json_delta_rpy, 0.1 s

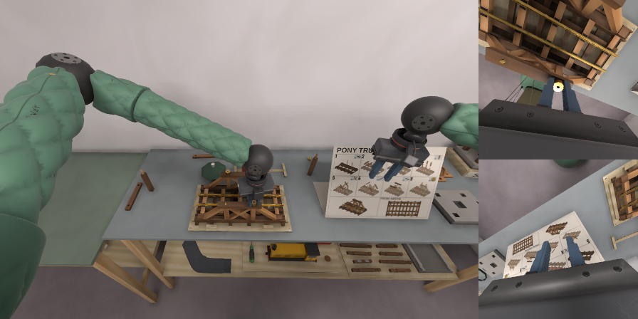R 545 -427 1162, 0 0 -100, 25 97 0, 32. L 530 -44 1027, 0 0 -100, 21 -98 0, 18. Base. Head 1 43. Camera 145 -3 1599, 73 2 -69, 3 -100 0

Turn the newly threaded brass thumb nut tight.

{"left": {"rotation": {"roll": 0.0, "pitch": -0.1, "yaw": -12.0}, "grip": 0.00}}
